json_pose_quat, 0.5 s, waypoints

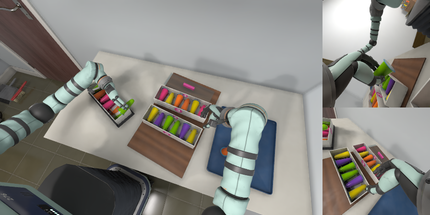R 559 -335 200, -33 24 -91, 89 39 -22, 37, tips 13 14 104, 18 64 106, 4 65 105. L 495 9 163, -5 -59 -81, 43 72 -55, 24, tips 13 -21 104, 17 -57 105, 3 -57 105. Base. Camera 317 -292 760, 36 22 -91, 43 -90 -5
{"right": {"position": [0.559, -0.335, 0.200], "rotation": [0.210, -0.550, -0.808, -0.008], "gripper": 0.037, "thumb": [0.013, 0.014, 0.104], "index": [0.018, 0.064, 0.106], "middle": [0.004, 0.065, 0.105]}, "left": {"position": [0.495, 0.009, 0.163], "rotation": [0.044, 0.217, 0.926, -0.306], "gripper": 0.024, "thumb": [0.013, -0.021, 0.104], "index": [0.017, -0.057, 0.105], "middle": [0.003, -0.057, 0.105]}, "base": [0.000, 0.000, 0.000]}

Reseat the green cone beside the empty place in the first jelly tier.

{"right": {"position": [0.577, -0.227, 0.256], "rotation": [0.351, -0.543, -0.763, -0.001], "gripper": 0.038, "thumb": [0.013, 0.014, 0.105], "index": [0.018, 0.065, 0.106]}, "left": {"position": [0.515, -0.072, 0.211], "rotation": [0.186, 0.297, 0.895, -0.275], "gripper": 0.009, "thumb": [0.014, -0.031, 0.101], "index": [0.017, -0.051, 0.103], "middle": [0.003, -0.054, 0.104]}, "base": [0.001, -0.001, -0.001]}
